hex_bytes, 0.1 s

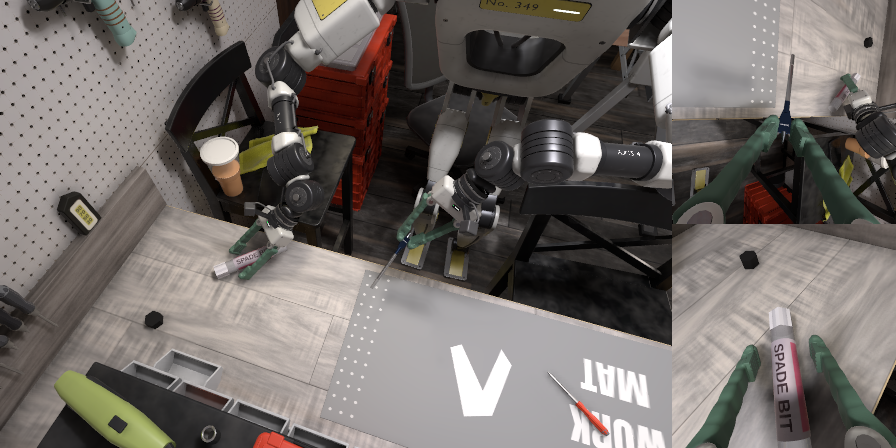R -262 875 504, -69 64 -33, -43 0 90, 66. L 141 733 478, -60 79 -10, -77 -54 36, 15. Camera 896, -2 82 58, 100 2 0

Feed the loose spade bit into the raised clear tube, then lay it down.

7FF8037FC800800800BDC800800800800800800FFF
